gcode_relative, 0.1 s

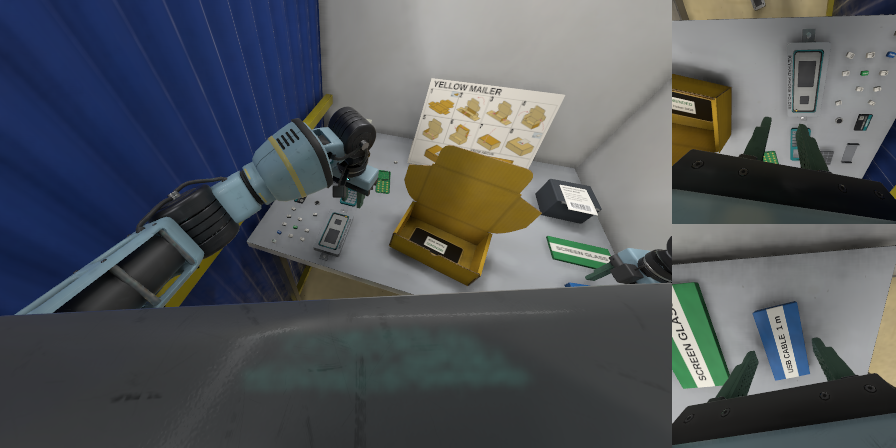R 256 -681 884, -1 1 -100, -97 23 1, 76. L 499 -69 1000, 11 -8 -99, 59 81 1, 35. Base. Camera 85 -4 1435, 61 -3 -79, -5 -100 0

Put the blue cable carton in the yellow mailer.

T1 G91 G1 X0.5 Y-0.1 Z-4.6
